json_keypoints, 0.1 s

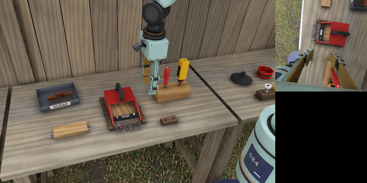R 467 -411 187, 2 0 -100, 0 -100 0, 72. Base. Camera 807 396 825, -26 -74 -61, -95 31 3
{"arm": {"points": [465.1, -410.4, 307.4, 466.8, -364.7, 187.4, 467.0, -456.5, 187.5]}, "base": [0.0, 0.0, 0.000]}

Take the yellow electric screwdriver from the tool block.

{"arm": {"points": [428.4, -420.0, 341.4, 428.3, -373.8, 221.4, 428.4, -465.8, 221.3]}, "base": [0.1, 0.0, 0.000]}
